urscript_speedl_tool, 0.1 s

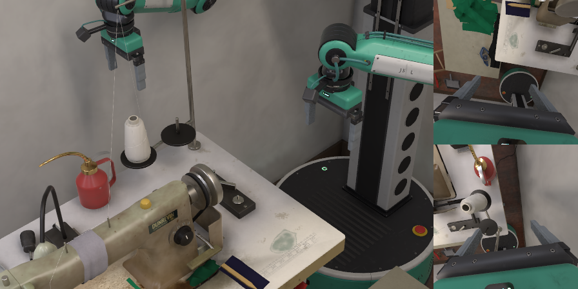R -257 972 1466, 0 100 0, -65 0 76, 110. L 205 956 1202, 0 100 0, -65 0 76, 110. Camera 1999, -2 63 77, 100 4 0

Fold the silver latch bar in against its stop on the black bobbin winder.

speedl(in_tool([0.001, -0.001, 0.000, 0.00, 0.00, 0.00]), a=5) # right
rq_move(0) # right
speedl(in_tool([-0.001, 0.000, -0.001, 0.00, 0.00, 0.01]), a=5) # left
rq_move(42) # left
